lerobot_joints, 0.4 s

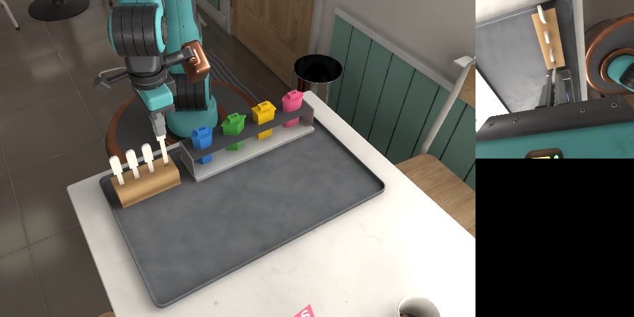R joints 35 -11 116 0 74 -119, 451 -269 165, 1 0 -100, -100 9 -1, 4. Camera 1082 -497 770, -56 38 -73, 57 82 -2
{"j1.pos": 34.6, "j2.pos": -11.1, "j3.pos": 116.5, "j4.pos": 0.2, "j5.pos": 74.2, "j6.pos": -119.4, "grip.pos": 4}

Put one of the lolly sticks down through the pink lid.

{"j1.pos": 25.9, "j2.pos": -15.1, "j3.pos": 112.0, "j4.pos": 0.1, "j5.pos": 82.7, "j6.pos": -110.6, "grip.pos": 0}
